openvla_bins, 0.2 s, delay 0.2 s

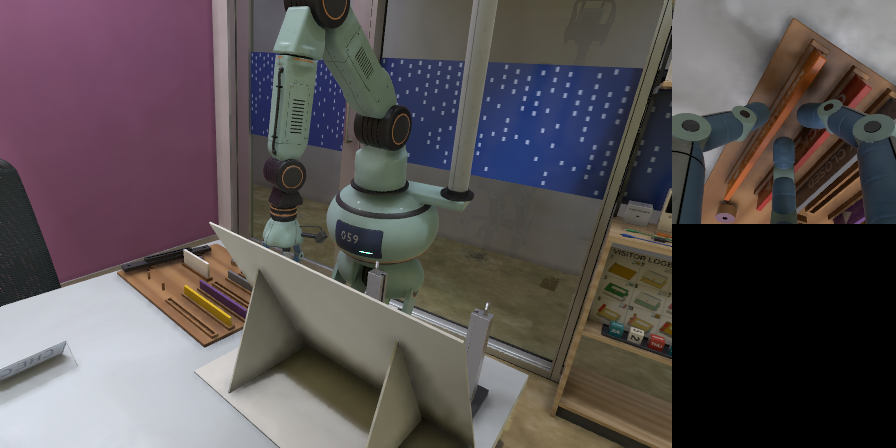R -128 125 958, -7 93 35, -66 22 -72, 25, tips 0 -21 146, 17 10 145, -17 10 146. Base. Camera 491, 7 -94 -34

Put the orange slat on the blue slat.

128 128 128 128 128 128 38 128 132 128 124 126 128 131 126 128 128 128 128
